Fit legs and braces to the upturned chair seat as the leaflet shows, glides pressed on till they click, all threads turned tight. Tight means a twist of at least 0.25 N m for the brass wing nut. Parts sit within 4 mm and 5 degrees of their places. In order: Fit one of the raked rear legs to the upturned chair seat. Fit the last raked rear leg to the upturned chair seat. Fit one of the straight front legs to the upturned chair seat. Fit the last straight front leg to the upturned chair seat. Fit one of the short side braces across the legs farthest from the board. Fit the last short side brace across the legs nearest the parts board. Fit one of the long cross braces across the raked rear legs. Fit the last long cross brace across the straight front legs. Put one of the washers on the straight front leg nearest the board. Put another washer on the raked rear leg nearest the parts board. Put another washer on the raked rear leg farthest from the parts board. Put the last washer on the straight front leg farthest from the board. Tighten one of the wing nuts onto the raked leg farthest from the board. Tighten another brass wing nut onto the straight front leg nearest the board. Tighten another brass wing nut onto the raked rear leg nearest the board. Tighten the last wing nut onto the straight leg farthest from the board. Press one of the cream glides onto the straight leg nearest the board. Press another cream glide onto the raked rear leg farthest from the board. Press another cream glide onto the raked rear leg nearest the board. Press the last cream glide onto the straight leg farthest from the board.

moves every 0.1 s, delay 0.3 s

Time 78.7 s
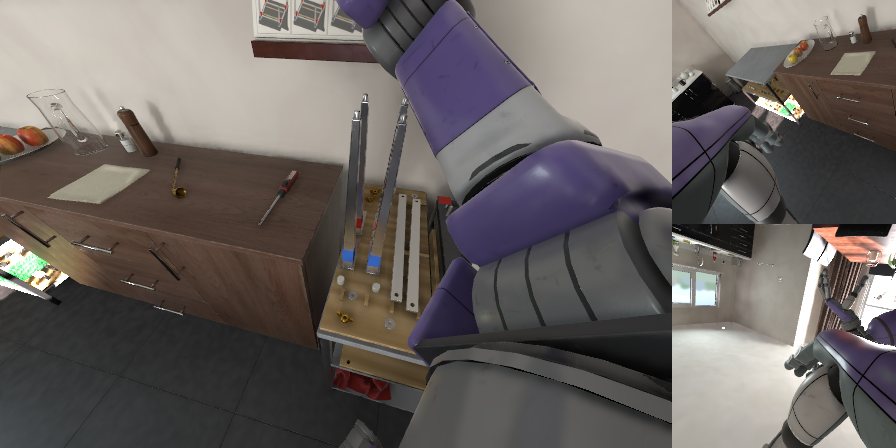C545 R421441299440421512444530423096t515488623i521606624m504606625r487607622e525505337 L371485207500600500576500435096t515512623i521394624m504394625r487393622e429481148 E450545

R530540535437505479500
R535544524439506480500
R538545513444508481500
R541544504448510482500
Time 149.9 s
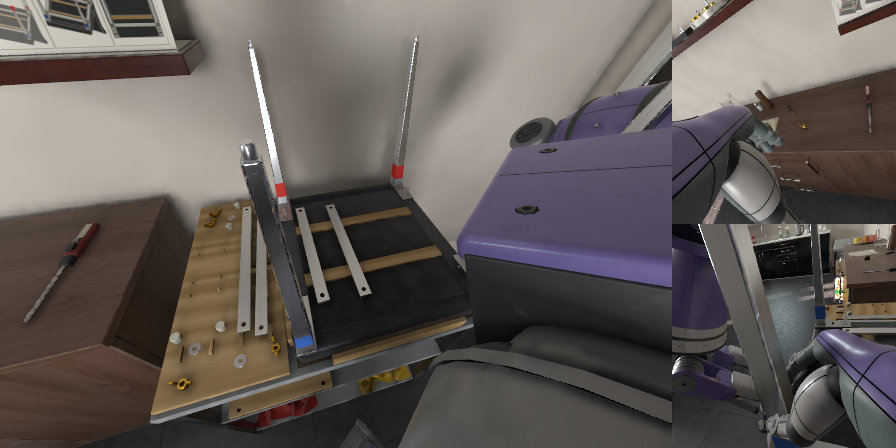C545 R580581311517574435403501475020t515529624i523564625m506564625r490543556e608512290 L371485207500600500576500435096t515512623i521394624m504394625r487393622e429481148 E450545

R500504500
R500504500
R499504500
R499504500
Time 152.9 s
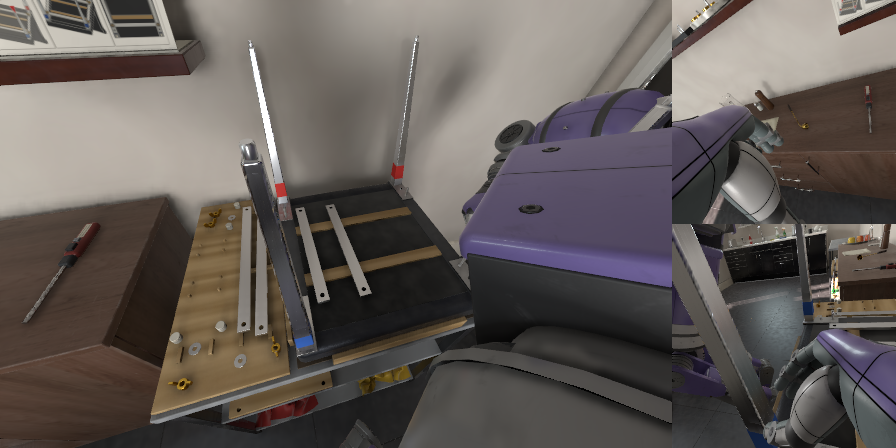C545 R579583320516574435403500477034t515522624i523571625m506571625r490541560e606515297 L371485207500600500576500435096t515512623i521394624m504394625r487393622e429481148 E450545

R506462536517519495500
R501467535517519494500
R497468535517520492500
R493470534515521492500
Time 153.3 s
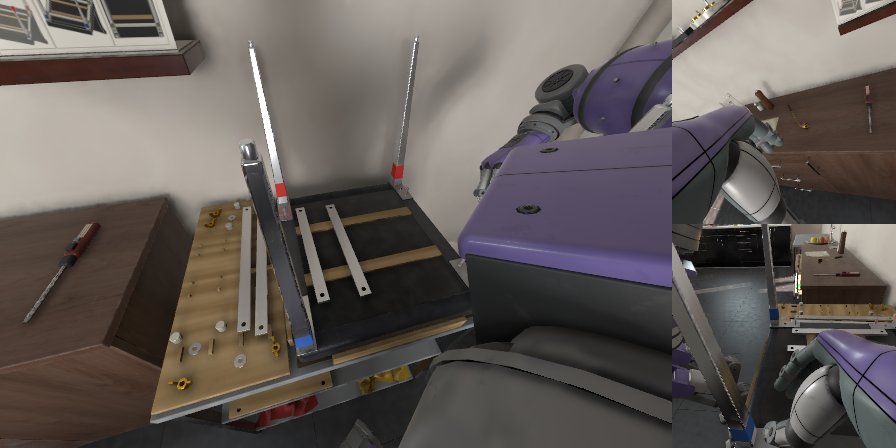C545 R583567333507584447400506496034t515522624i523571625m506571625r490540566e607511293 L371485207500600500576500435096t515512623i521394624m504394625r487393622e429481148 E450545

R489470535515523491500
R486472535514524491500
R483472536512524492500
R479473538511525493500
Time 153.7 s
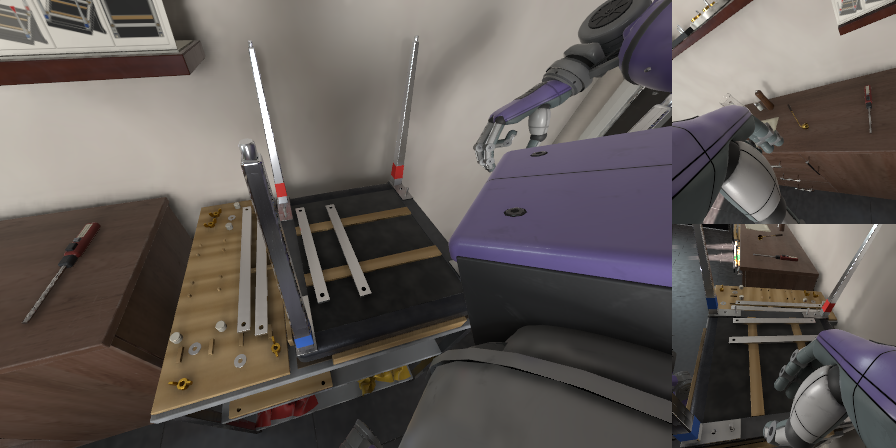C545 R582554349504594466405514527034t515523624i523571625m506571625r490540566e606506289 L371485207500600500576500435096t515512623i521394624m504394625r487393622e429481148 E450545

R475475539510527493500
R472477539510527494500e478469510
R468479540509527496500e473467513
R464483542509528498500e467468517
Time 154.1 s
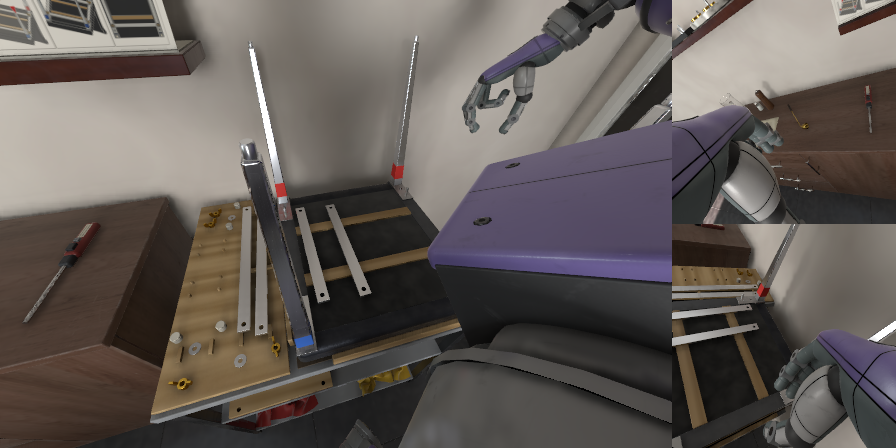C545 R575542365506598481422517561034t515523624i523571625m506571625r490540566e603497289 L371485207500600500576500435096t515512623i521394624m504394625r487393622e429481148 E450545

R462488543509528498500e465474522
R458499544509526499500e461480527
R456510543509524500500e460487531
R463530536507517500500e467498531
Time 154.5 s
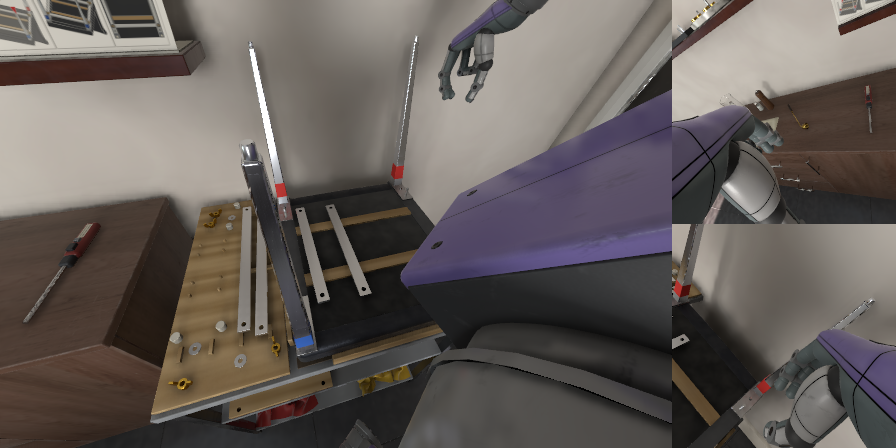C545 R563533382507599490453512588034t515523624i523571625m506571625r490540566e592484295 L371485207500600500576500435096t515512623i521394624m504394625r487393622e429481148 E450545

R472544527505511500500
R485547515
R493539506
R499524501
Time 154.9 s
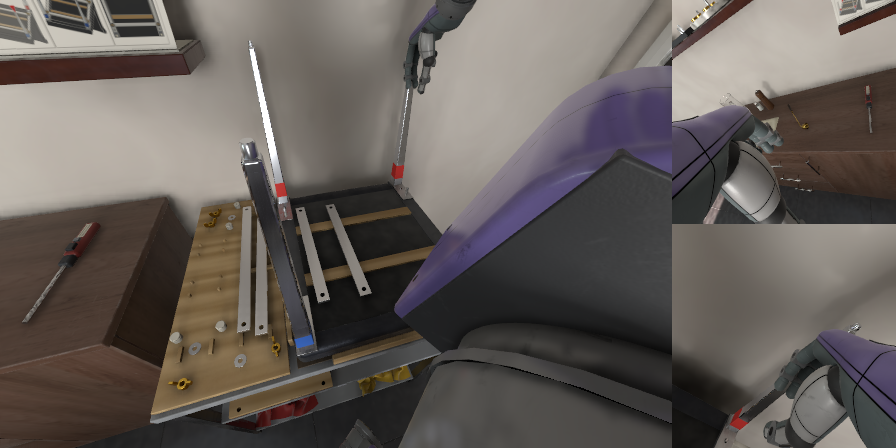C545 R546536399507600499485502599033t515523624i523571625m506571625r490540566e576478308 L371485207500600500576500435096t515512623i521394624m504394625r487393622e429481148 E450545

R500509500
hold
hold
R501501500
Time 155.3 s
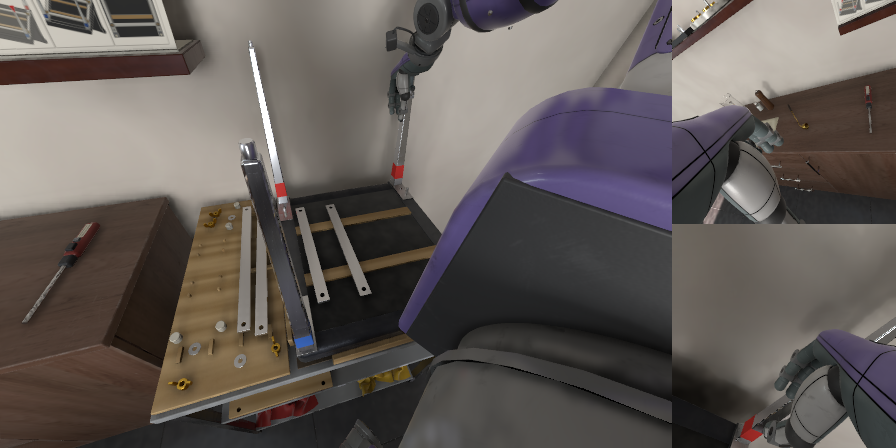C545 R541551403507600500489500599033t515523624i523571625m506571625r490540566e571481314 L371485207500600500576500435096t515512623i521394624m504394625r487393622e429481148 E450545

R503501500 B500500501
R505500500500501500500 B500500503
R508500500 B500501505
R511500499500502500500 B500502507
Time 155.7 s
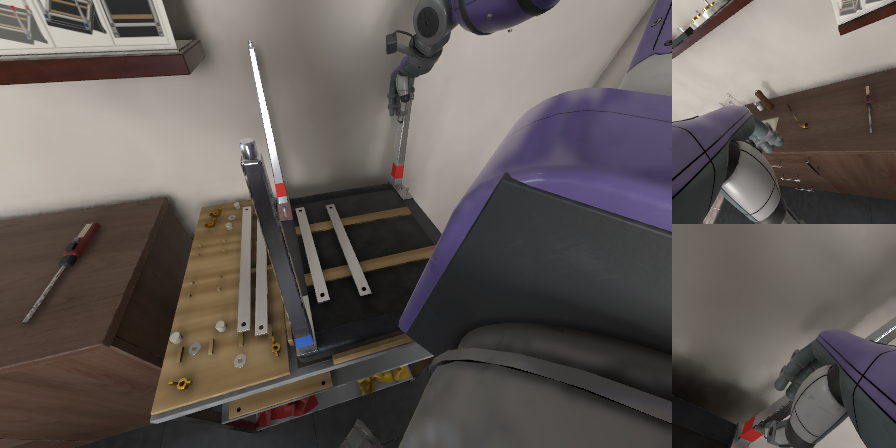C545 R542552404507600501489500599033t515523624i523571625m506571625r490540566e571481314 L371485207500600500576500435096t515512623i521394624m504394625r487393622e429481148 E450545

R513500499500502500500 B499502510
R516499499500502500500 B499502512
R520500499500503500500 B499502514
R522500499500503500500 B500502515
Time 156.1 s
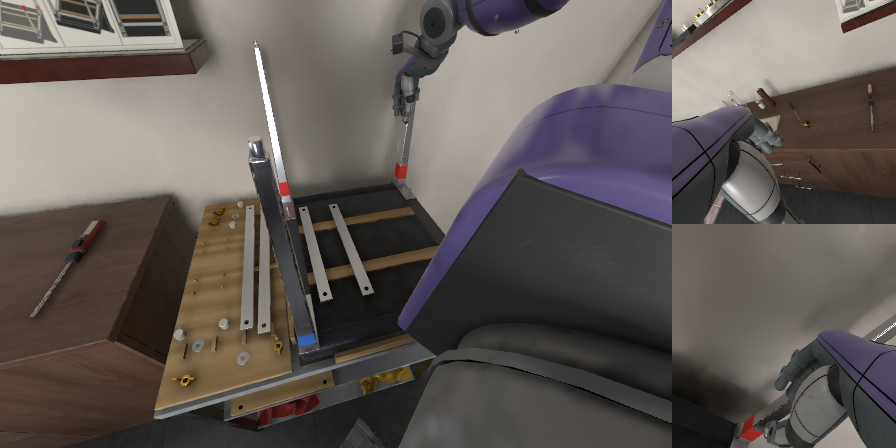C545 R545552403507600501491500600033t515523624i523571625m506571625r490540566e573481313 L371485207500600500576500435096t515512623i521394624m504394625r487393622e429481148 E450545

R523500499500503500500 B500502517
R526500499500504500500 B500503519
R528500498500504499500e507500494 B499503520
R529500497500504499500e507499493 B499504521
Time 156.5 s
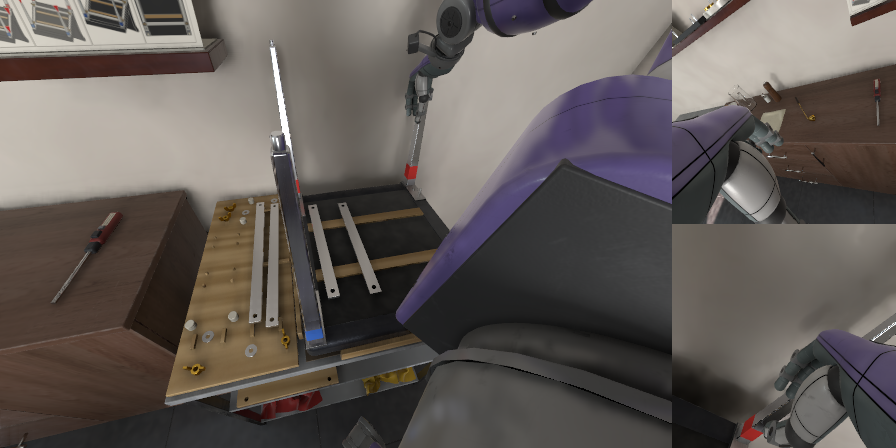C545 R554551403507600501495500600033t515523624i523571625m506571625r490540566e577482311 L371485207500600500576500435096t515512623i521394624m504394625r487393622e428481149 E450545

R531500496500505500500e509501493 B499504522
R532500496500505500500e510502492 B499504523
R532500495500505500500 B499503523
R534499494500505500500 B499504525
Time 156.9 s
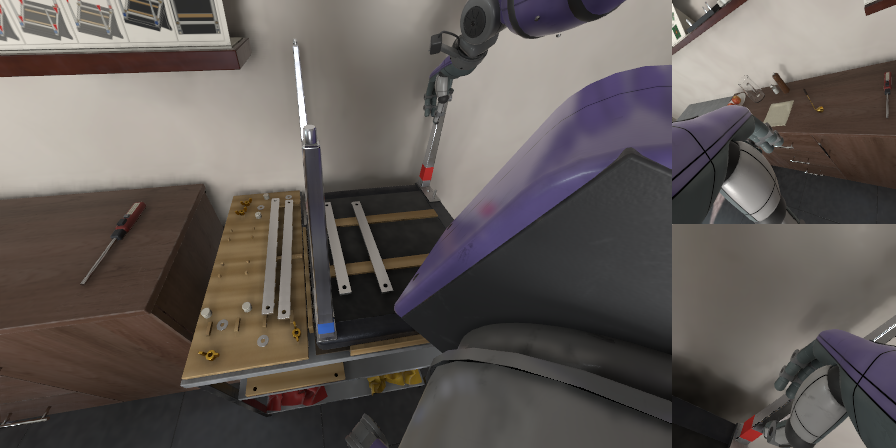C545 R566552402507600500501500600033t515523624i523571625m506571625r490540566e581483308 L371485207500600500576500435096t515512623i521394624m504394625r487393622e428481149 E450545

R534499494500505500500 B499504525
R533500493499505499500 B499504525
R533500492499505499500 B499504524
R533500492500505500500 B499504524
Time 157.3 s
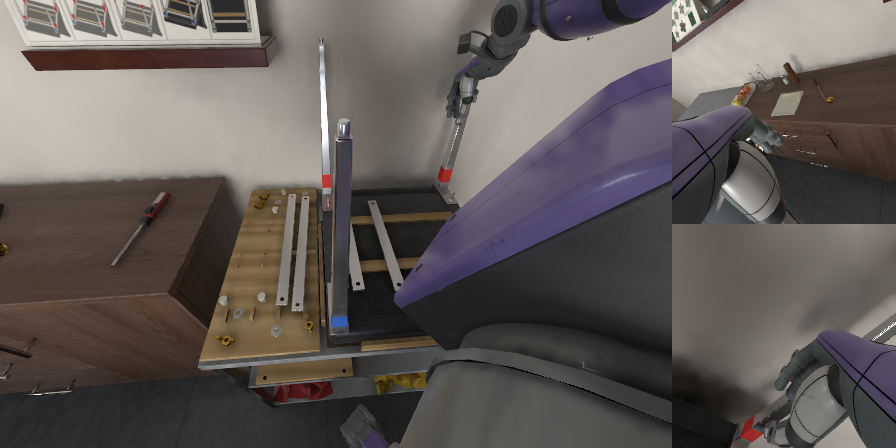C545 R579552400506600500508500600033t515523624i523571625m506571625r490540566e586484304 L371485207500600500576500435096t515512623i521394624m504394625r487393622e428481149 E450545

R532500492500505500500 B499504524
R531500492500504500500 B499504523
R529500492500504500500 B499503522
R528501491500504500500 B499503521
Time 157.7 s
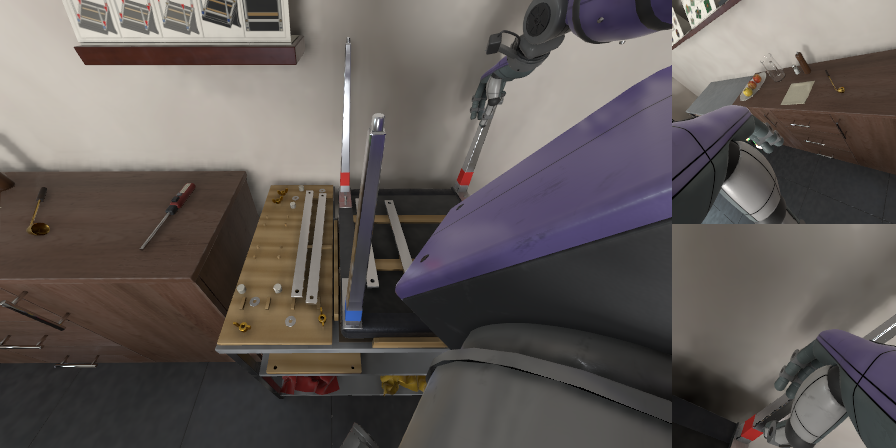C545 R594552396507600499515500599033t515523624i523571625m506571625r490540566e590486300 L371485207500600500576500435096t515512623i521394624m504394625r487393622e428481149 E450545

R526501492500504499500e504500494 B500503519
R523500492500504500500e503499495 B500503518
R520499492500504500500e504501495 B499503517
R519500493500503500500e504503495 B499502515
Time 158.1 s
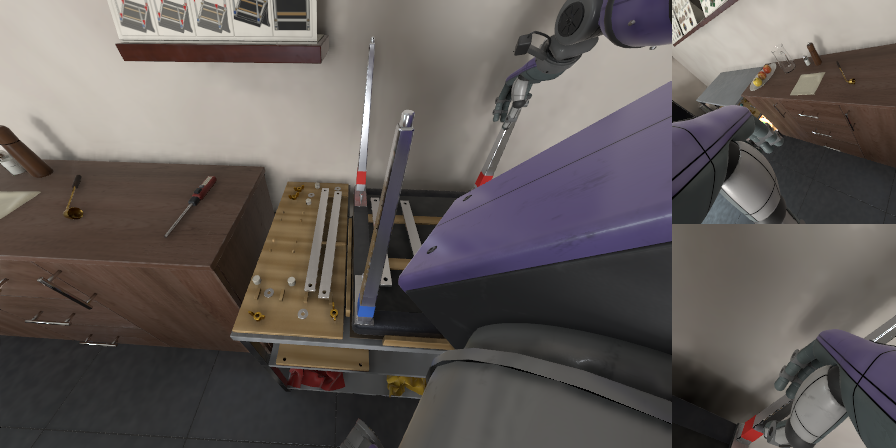C545 R606552393506600498521500598033t515523624i523571625m506571625r490540566e594488297 L371485207500600500576500435096t515512623i521394624m504394625r487393622e428481149 E450545

R517500493500502499500e504502496 B500502512
R515500495500502500500 B500502511
R511500496500502500500 B500502509
R508500496 B499501507
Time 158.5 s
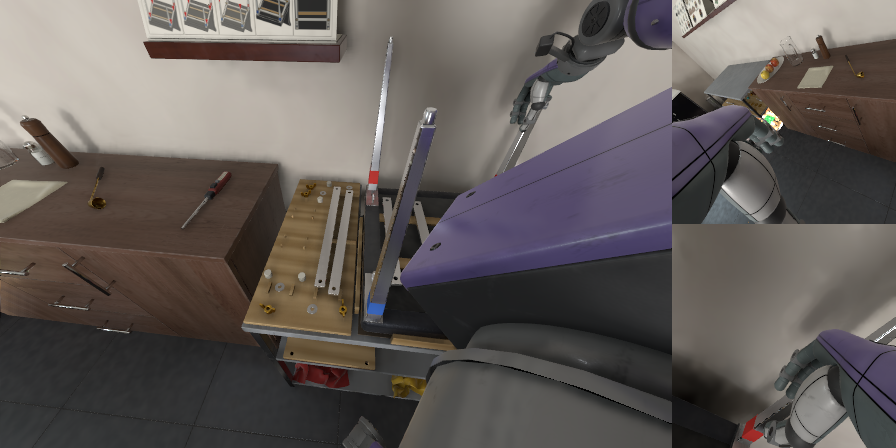C545 R614552389507600498526500597033t515523624i523571625m506571625r490540566e595488295 L371485207500600500576500435096t515512623i521394624m504394625r487393622e428481149 E450545

R506500497 B500500505
R503500499500501500500
hold
hold
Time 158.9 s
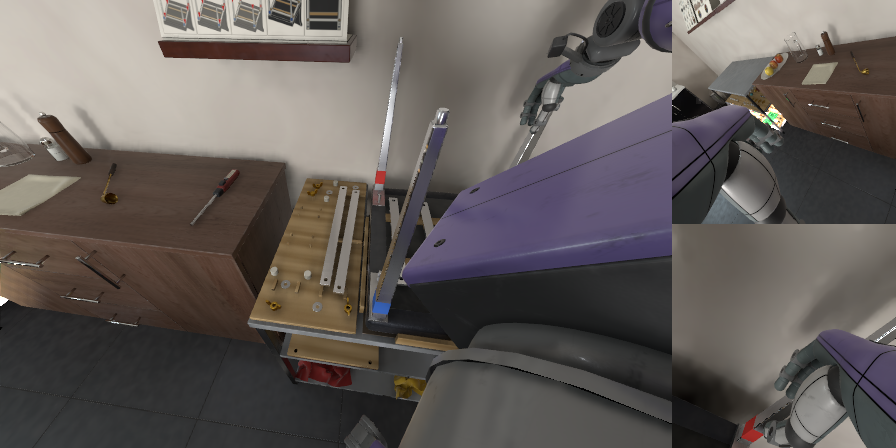C545 R619552388507600498528500596033t515523624i523571625m506571625r490540566e597489293 L371485207500600500576500435096t515512623i521394624m504394625r487393622e429481148 E450545

R500500500
hold
hold
hold
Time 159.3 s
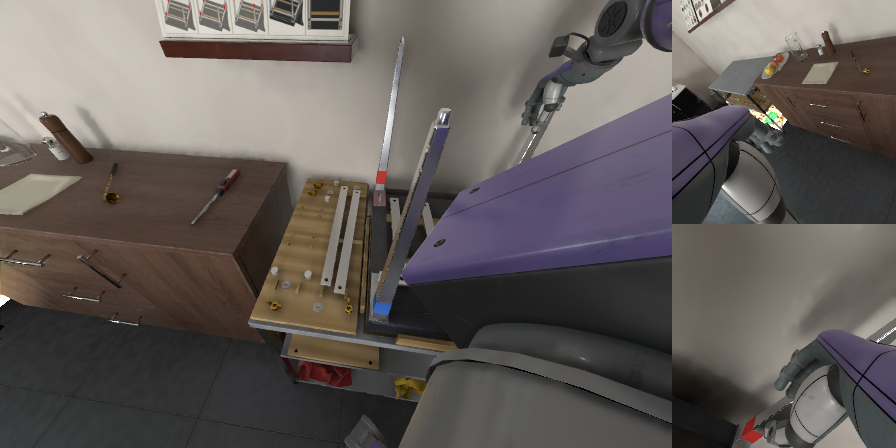C545 R619552387507600498529500596033t515523624i523571625m506571625r490540566e597489293 L371485207500600500576500435096t515512623i521394624m504394625r487393622e429481148 E450545

hold
R498513501
R495527502499500500500
R491544506496500500500
R488554510495500499500
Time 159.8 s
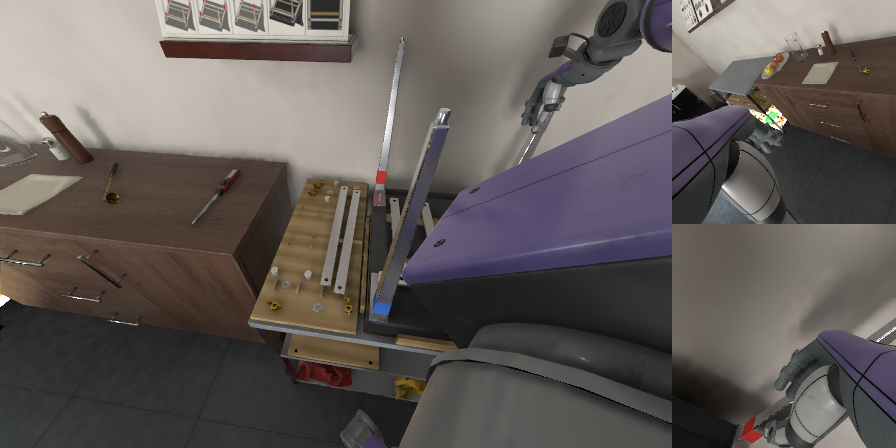C545 R619552388507600498529500596033t515523624i523571625m506571625r490540566e597489293 L371485207500600500576500435096t515512623i521394624m504394625r487393622e429481148 E450545

R485560514494502499500
R482560516494505499500
R476559519493510500500
R473554519493516500500
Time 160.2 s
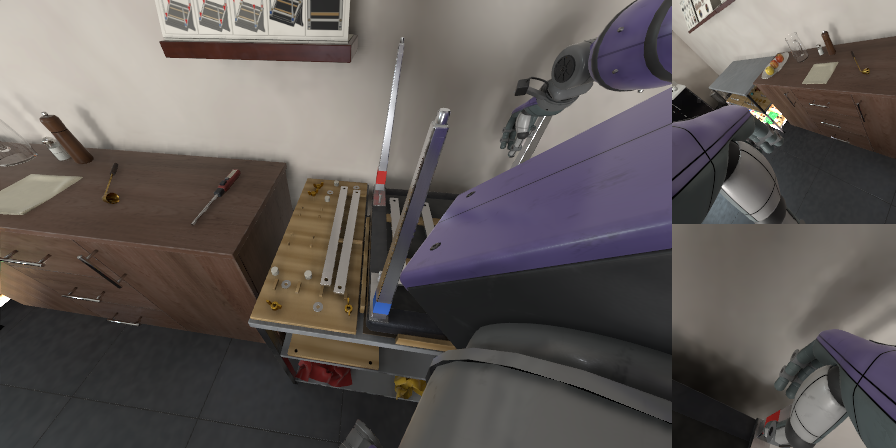C545 R615571390507599493529505596033t515523624i523571625m506571625r490540566e596494300 L371485207500600500576500435096t515512623i521394624m504394625r487393622e429481148 E450545

R471545516494522500500
R470535511496526500500
R469524504498529500500
R470514497501529500500
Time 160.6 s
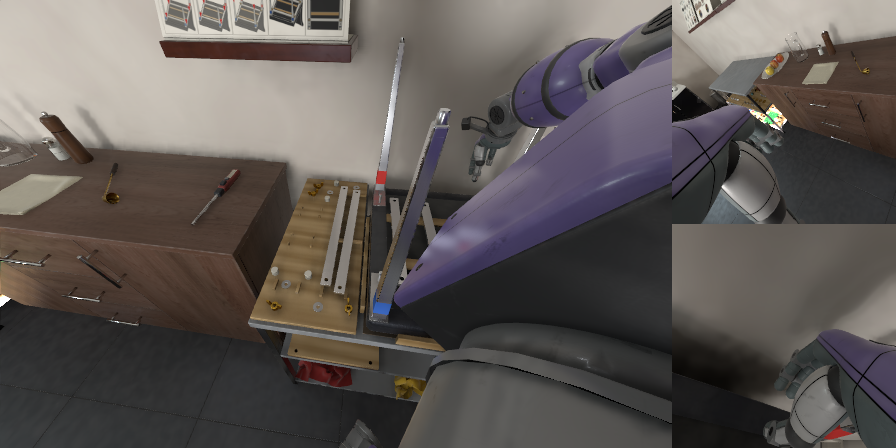C545 R605595397504598481545515588033t515523624i523571625m506571625r490540566e589507317 L371485207500600500576500435096t515512623i521394624m504394625r487393622e429481148 E450545

R472504490503527499500
R472500483503527498500
R472495476503527497500
R472493469504527497500
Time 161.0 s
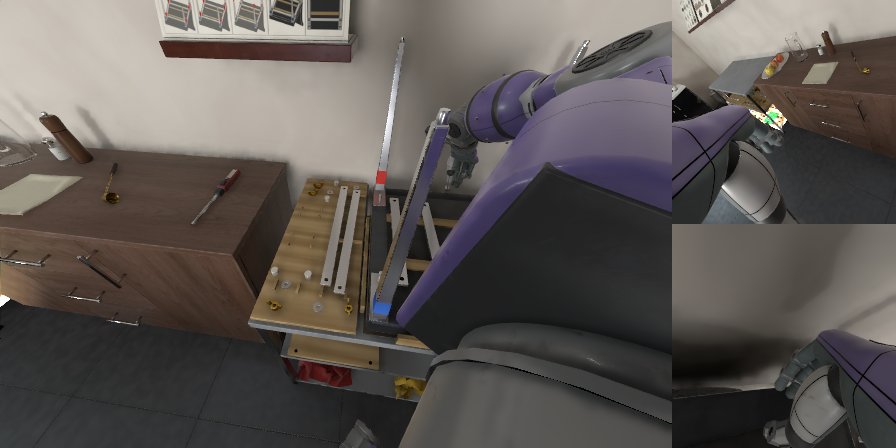C545 R592604398496598479576517563033t515523624i523571625m506571625r490540566e584518325 L371485207500600500576500435096t515512623i521394624m504394625r487393622e429481148 E450545

R473491461504526496500e495477498
R473490453503525495500e494474497
R474490446502523495500
R475493442502522496500
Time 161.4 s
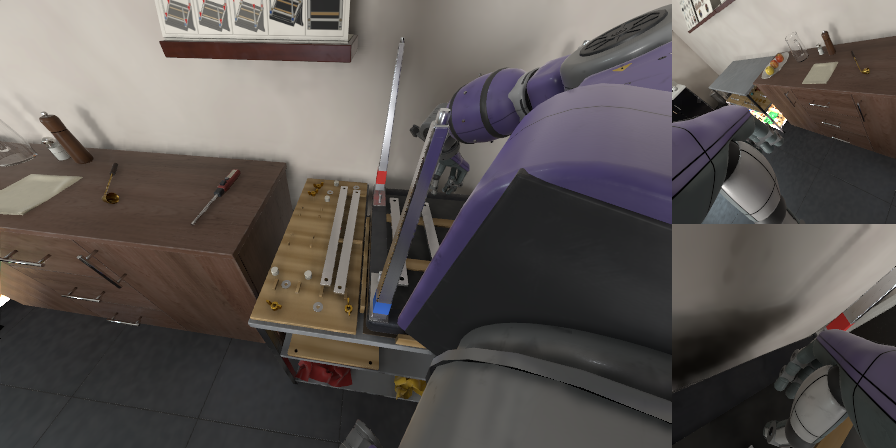C545 R580602388494599487595510530033t515523624i523571625m506571625r490540566e582515325 L371485207500600500576500435096t515512623i521394624m504394625r487393622e429481148 E450545

R479498440501519496500
R482504442500515497500
R487511454499509499500
R492516469498505500500
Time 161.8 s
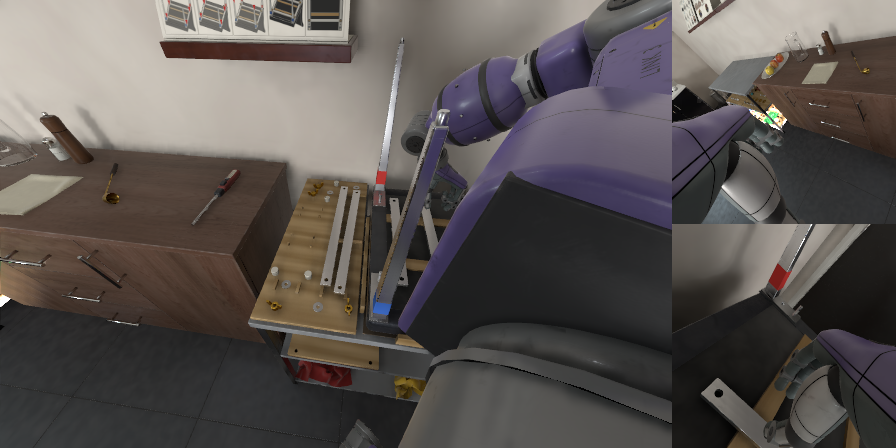C545 R570599366498600494600502499033t515523624i523571625m506571625r490540566e580504323 L371485207500600500576500435096t515512623i521394624m504394625r487393622e429481148 E450545

R497513484
hold
hold
hold
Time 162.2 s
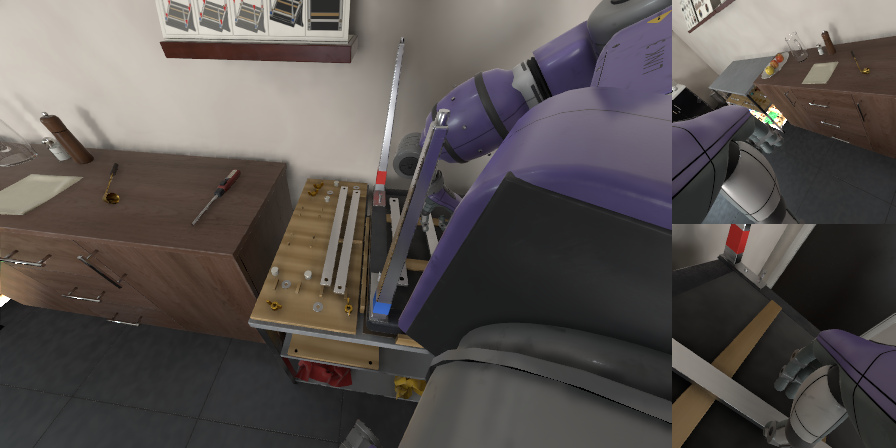C545 R565603349500600494599499487033t515523624i523571625m506571625r490540566e580503322 L371485207500600500576500435096t515512623i521394624m504394625r487393622e429481148 E450545

R500506500
R500511499
R501514499
R501514499
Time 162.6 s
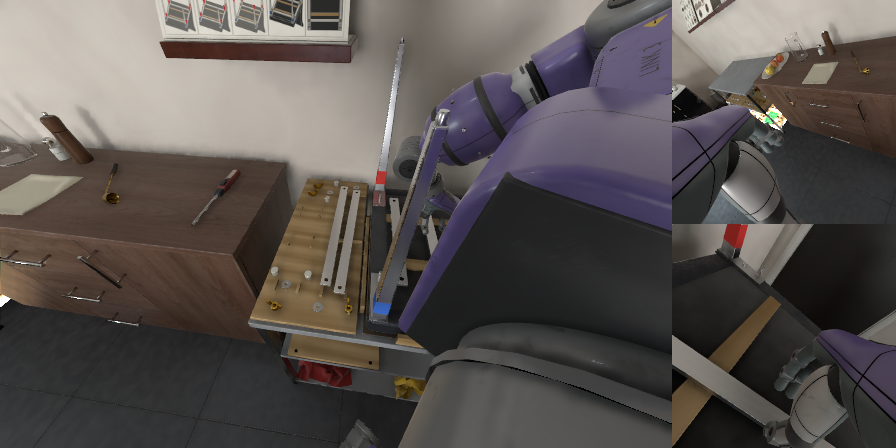C545 R565604348499600493599500487033t515523624i523571625m506571625r490540566e580503323 L371485207500600500576500435096t515512623i521394624m504394625r487393622e429481148 E450545

R500511500
R499508500
R500505500
hold
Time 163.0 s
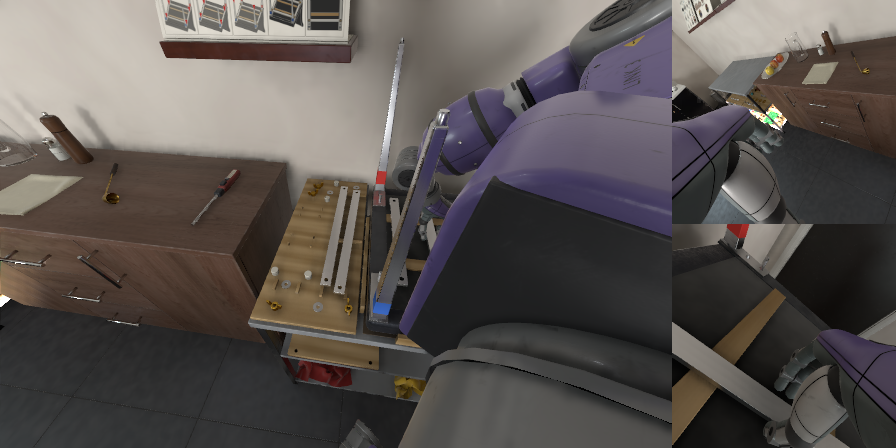C545 R565610348499600493599500487033t515523624i523571625m506571625r490540566e580507324 L371485207500600500576500435096t515512623i521394624m504394625r487393622e429481148 E450545

R500500500
hold
Rt500503500i501497500m500497500
Rt500505500i501495500m500495500
Rt500505500i500495500m500495500
Rt500505500i500495500m500495500
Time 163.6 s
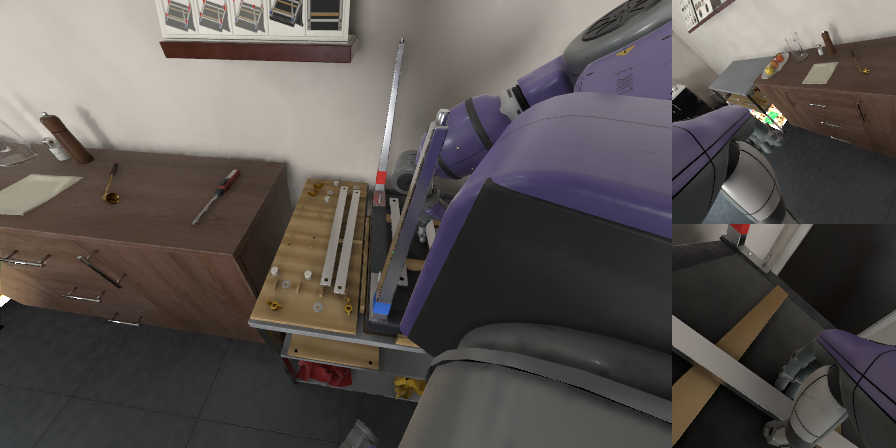C545 R565611348499600493599500487033t515523624i523571625m506571625r490540566e581510325 L371485207500600500576500435096t515512623i521394624m504394625r487393622e429481148 E450545

Rt500504500i500495500m500497500
Rt500504499i500498499m500498499
Rt501513496i499494498m500494497r500500498
Rt502522493i498490497m500490496r500500497
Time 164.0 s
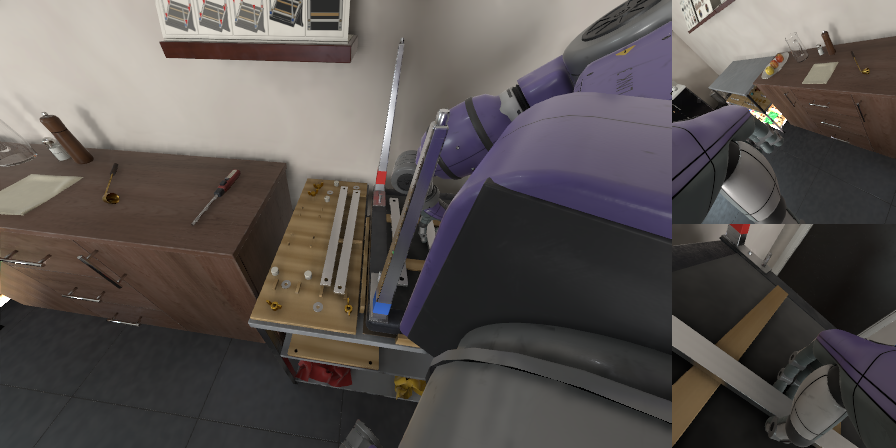C545 R565611348499600493599500487023t515527625i524566626m506566626r490540566e581510325 L371485207500600500576500435096t515512623i521394624m504394625r487393622e429481148 E450545

Rt502523491i498488496m499488495r500500497
Rt502523492i498487496m499488495r500500497
Rr500500497
Rr500500497
Rr500501497
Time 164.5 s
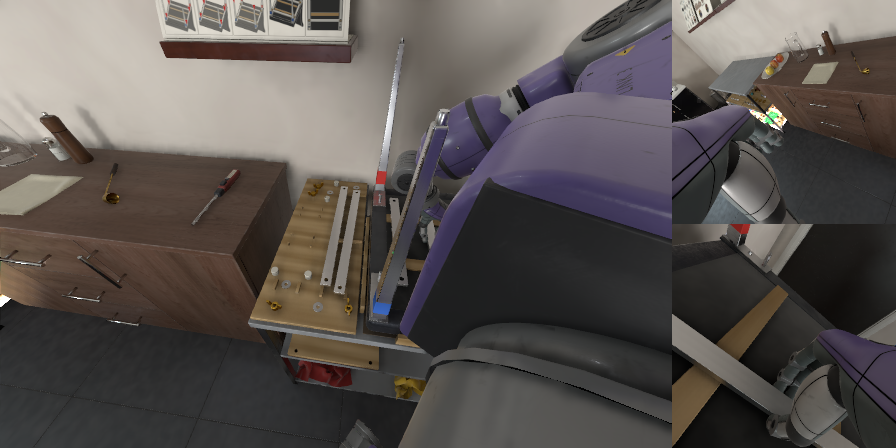C545 R565611348499600493599500487020t515530624i524565625m506565625r490540563e581510325 L371485207500600500576500435096t515512623i521394624m504394625r487393622e429481148 E450545

R500499500
R500494500r500501498
R501490500
R507489499r500501498
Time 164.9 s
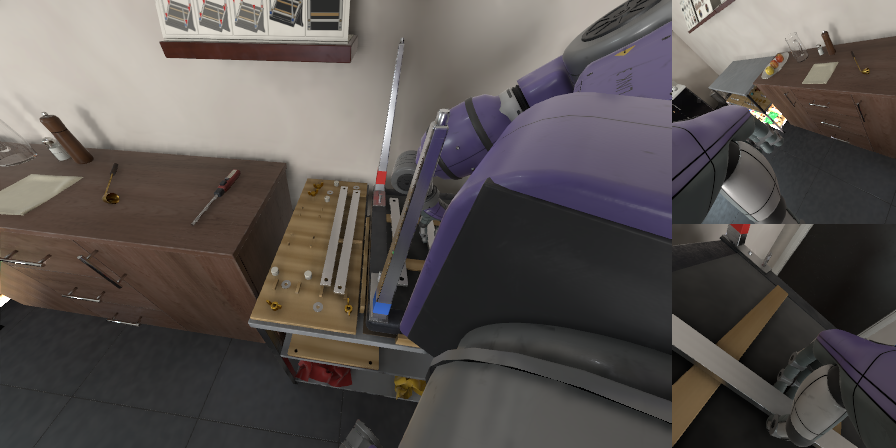C545 R565611348499600493599500487020t515529624i524565625m506565625r490541559e581510325 L371485207500600500576500435096t515512623i521394624m504394625r487393622e429481148 E450545

R514490498
R524490498
R532491497
R543490496
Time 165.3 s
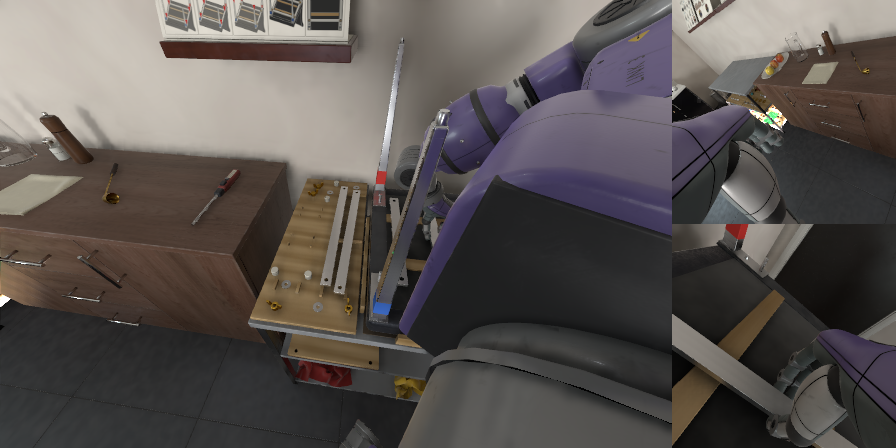C545 R567608348499600493599500487020t515529624i524565625m506565625r490542557e580506324 L371485207500600500576500435096t515512623i521394624m504394625r487393622e429481148 E450545

R550490494499500500500
R558489494
R560490493499501499500
R559490494499501499500
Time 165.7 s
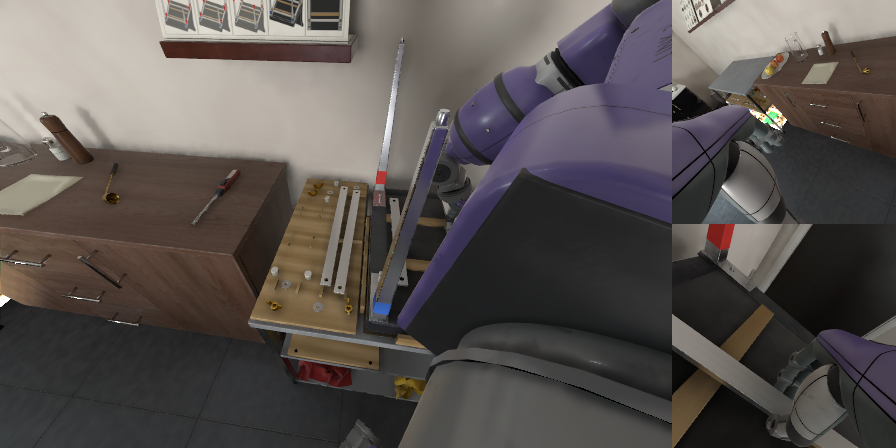C545 R582604346499600493599500487020t515529624i524565625m506565625r490542556e580496319 L371485207500600500576500435096t515512623i521394624m504394625r487393622e429481148 E450545

R556490494
R546492495499501500500
R539493495
R531497495501500499500
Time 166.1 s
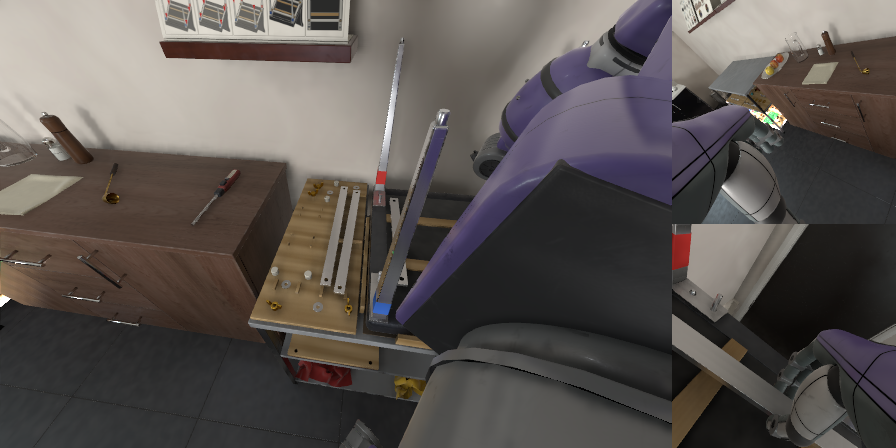C545 R606600343499600491599500486020t515529624i524565625m506565625r490542556e582489313 L371485207500600500576500435096t515512623i521394624m504394625r487393622e429481148 E450545

R527501495503500499500
R521504496
R514505497
R507504499
